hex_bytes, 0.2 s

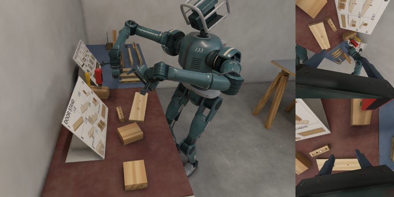R -188 653 1093, 0 100 0, -14 0 99, 64. L -36 476 817, -48 60 64, -68 -71 16, 110. Base. Camera 822, 2 58 82, 100 -3 0

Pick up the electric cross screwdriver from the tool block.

9D89616E28018059056AF87E7388BE5EB7C3624000800800800
